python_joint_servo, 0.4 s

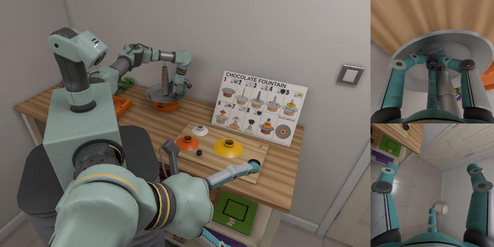R joints 95 116 -35 135 -88 92 -126, 258 -404 446, 80 19 -57, 46 -81 36, 142, tips 0 -82 147, 71 41 147, -71 41 147. L joints 96 63 -112 64 124 -106 89, 461 599 96, -19 17 -97, -59 -81 -3, 30, tips 0 23 147, 20 -12 147, -19 -11 147. Torso joints 411. Camera 103 -636 820, 26 76 -59, 95 -32 0
right.servo_j([1.653, 2.022, -0.606, 2.353, -1.527, 1.610, -2.198])
right.gripper.move(0.142)
right.move_thumb(0.000, -0.082, 0.147)
right.move_index(0.071, 0.041, 0.147)
right.move_middle(-0.071, 0.041, 0.147)
left.servo_j([1.681, 1.093, -1.957, 1.123, 2.159, -1.854, 1.555])
left.gripper.move(0.030)
left.move_thumb(0.000, 0.023, 0.147)
left.move_index(0.020, -0.012, 0.147)
left.move_middle(-0.019, -0.011, 0.147)
torso.move(0.411)

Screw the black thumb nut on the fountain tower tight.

right.servo_j([1.654, 2.022, -0.607, 2.354, -1.528, 1.609, -2.198])
left.servo_j([1.673, 1.093, -1.945, 1.126, 2.153, -1.855, 1.492])
left.gripper.move(0.021)
left.move_thumb(0.000, 0.018, 0.147)
left.move_index(0.016, -0.009, 0.147)
left.move_middle(-0.016, -0.010, 0.147)
